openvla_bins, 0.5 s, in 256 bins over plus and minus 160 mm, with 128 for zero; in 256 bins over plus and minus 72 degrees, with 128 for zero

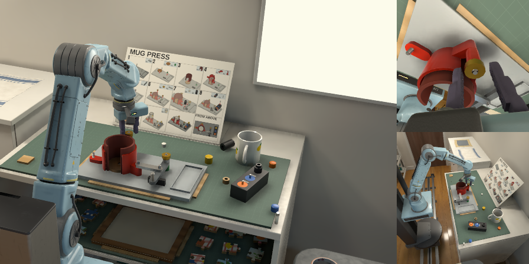R -240 0 1678, -5 89 46, 84 -21 50, 35. Base. Camera 1762, 5 -89 -46

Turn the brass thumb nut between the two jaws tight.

127 125 133 125 173 151 77 128 128 128
